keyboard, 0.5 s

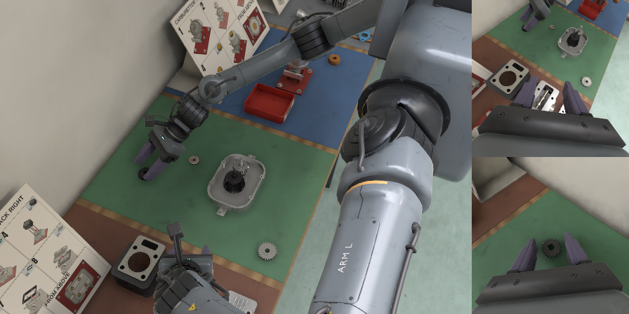R -232 1035 779, -64 66 -38, -51 0 86, 55. L -80 886 447, -1 70 71, 100 0 1, 52. Base. Camera 1068, 1 78 62, 100 -1 0

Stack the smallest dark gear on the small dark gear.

R> f11
